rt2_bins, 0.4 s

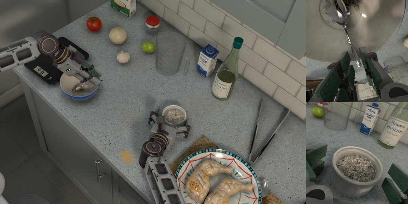R 761 116 36, 88 35 -32, 37 -93 0, 112. L 639 420 88, 45 -47 -76, 72 69 0, 22. Camera 57 -357 1262, 46 38 -80, 70 -71 7

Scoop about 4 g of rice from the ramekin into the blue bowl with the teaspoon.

0 98 116 150 128 128 128 0 115 141 163 128 128 128 205
